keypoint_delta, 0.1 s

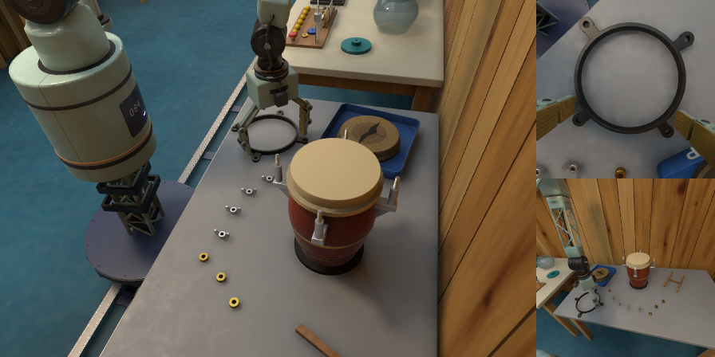R -27 779 907, 0 100 0, 90 1 43, 176. Base. Camera 1470, -5 72 70, 100 7 0

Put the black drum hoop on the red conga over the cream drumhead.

R499506500502501500502499500 B500500500
